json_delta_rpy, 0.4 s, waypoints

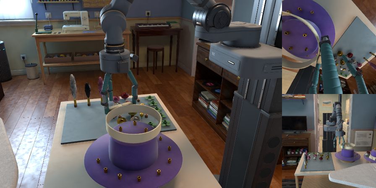R 570 70 953, -1 -1 -100, 97 -24 0, 104. Camera 652 831 1336, -20 -89 -41, -98 22 0

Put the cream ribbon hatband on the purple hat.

{"arm": {"position": {"x": -0.1, "y": 0.7, "z": -64.0}, "rotation": {"roll": 0.0, "pitch": 0.0, "yaw": -0.5}, "grip": 0.74}}
